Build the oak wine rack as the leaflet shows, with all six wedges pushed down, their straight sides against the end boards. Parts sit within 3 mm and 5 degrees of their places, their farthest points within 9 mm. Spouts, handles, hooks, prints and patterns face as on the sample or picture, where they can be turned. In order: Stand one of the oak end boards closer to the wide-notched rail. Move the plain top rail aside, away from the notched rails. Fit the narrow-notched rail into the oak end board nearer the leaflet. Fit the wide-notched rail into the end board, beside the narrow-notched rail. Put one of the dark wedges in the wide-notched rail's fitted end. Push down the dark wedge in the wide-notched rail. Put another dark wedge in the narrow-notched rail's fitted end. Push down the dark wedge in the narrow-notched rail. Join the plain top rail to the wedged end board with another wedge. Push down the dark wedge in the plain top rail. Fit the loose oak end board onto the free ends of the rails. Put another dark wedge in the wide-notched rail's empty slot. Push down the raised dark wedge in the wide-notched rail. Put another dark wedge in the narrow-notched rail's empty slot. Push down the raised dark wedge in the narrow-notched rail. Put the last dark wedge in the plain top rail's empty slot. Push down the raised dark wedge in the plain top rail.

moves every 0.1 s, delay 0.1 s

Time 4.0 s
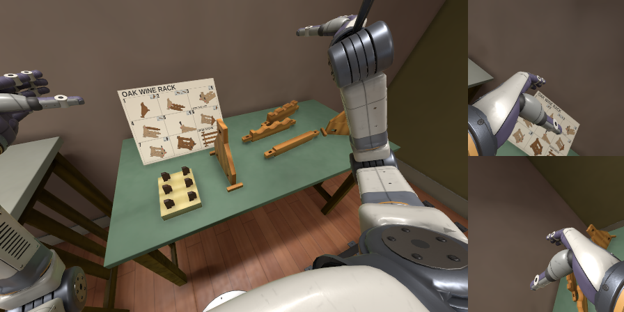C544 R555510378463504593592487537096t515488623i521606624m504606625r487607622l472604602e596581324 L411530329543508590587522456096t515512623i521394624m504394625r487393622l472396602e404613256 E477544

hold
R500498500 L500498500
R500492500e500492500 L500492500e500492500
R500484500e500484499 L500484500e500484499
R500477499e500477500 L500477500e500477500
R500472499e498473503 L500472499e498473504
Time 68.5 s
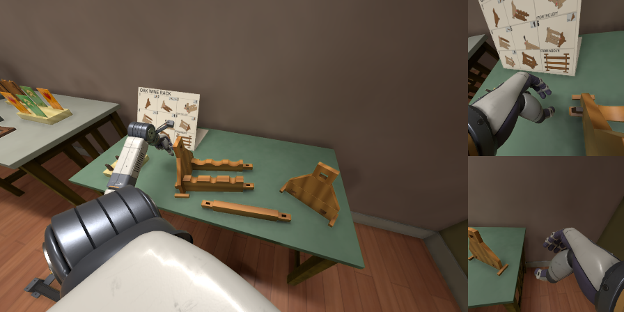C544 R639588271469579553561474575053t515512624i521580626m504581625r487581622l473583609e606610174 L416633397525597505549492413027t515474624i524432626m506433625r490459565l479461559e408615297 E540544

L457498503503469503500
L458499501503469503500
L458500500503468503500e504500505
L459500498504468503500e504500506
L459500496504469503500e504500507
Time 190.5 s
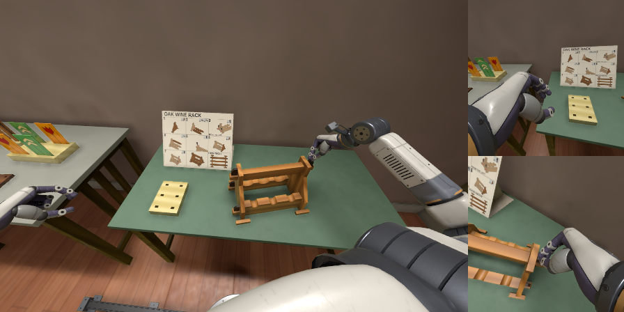C544 R583614368473596489498511599001t516539623i524553626m507557625r490540563l479540557e628586274 L380603308544579542538526411027t515474624i523433626m506432625r490460566l479461560e388613197 E477544

R519476501t498481502i500517500m500515501r500500502l500499502
R528470500t500480501i499516500m500518501r500500502
R534471499t500483500i499517500l500501501
R536475499i500511500
R530485499
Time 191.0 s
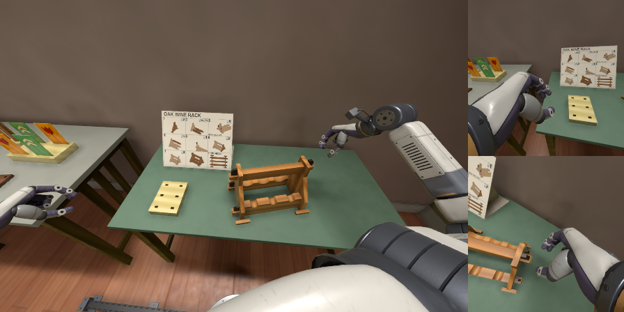C544 R596601368473596489498511599048t515515624i523577626m507578626r490540566l478539559e628585275 L380603308544579542538526411027t515474624i523433626m506432625r490460566l479461560e388613197 E477544

R522492499l501500501
R512497499500500500500i500501500
hold
hold
hold
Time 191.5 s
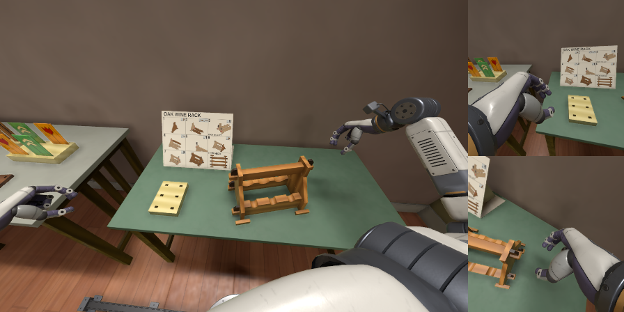C544 R602599367473596489498511599050t515514624i524579626m507579626r490540566l479539560e628585275 L380603308544579542538526411027t515474624i523433626m506432625r490460566l479461560e388613197 E477544

hold
hold
R500501500
hold
hold
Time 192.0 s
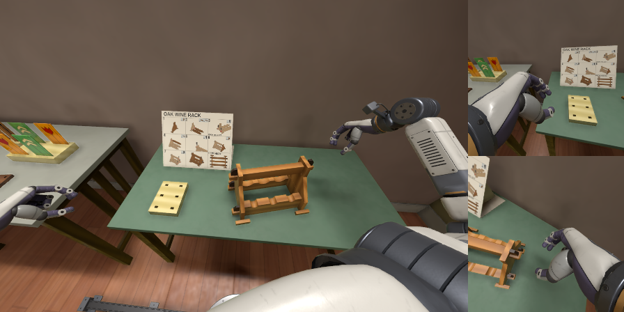C544 R602599367473596489498511599050t515514624i524579626m507579626r490540566l479539560e628585275 L380603308544579542538526411027t515474624i523433626m506432625r490460566l479461560e388613197 E477544

hold
hold
hold
hold
hold
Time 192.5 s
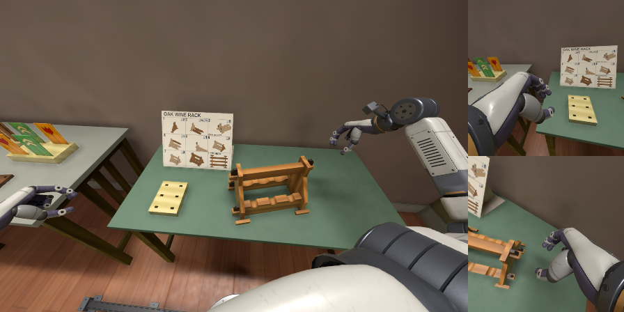C544 R602599367473596489498511599050t515514624i524579626m507579626r490540566l479539560e628585275 L380603308544579542538526411027t515474624i523433626m506432625r490460566l479461560e388613197 E477544

done
